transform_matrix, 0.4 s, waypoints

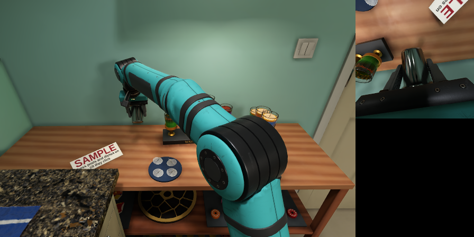R 839 373 155, 24 -1 -97, 0 100 -1, 57. Base. Camera 46 242 609, 85 -5 -53, -7 -100 -2
matrix: -0.971 0.000 0.239 0.839 -0.002 1.000 -0.008 0.373 -0.239 -0.008 -0.971 0.155; gripper: 0.057
base: 0.000 0.000 0.000

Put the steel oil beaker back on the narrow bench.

matrix: -0.792 -0.016 0.610 0.897 -0.012 1.000 0.012 0.521 -0.610 0.002 -0.792 0.118; gripper: 0.051
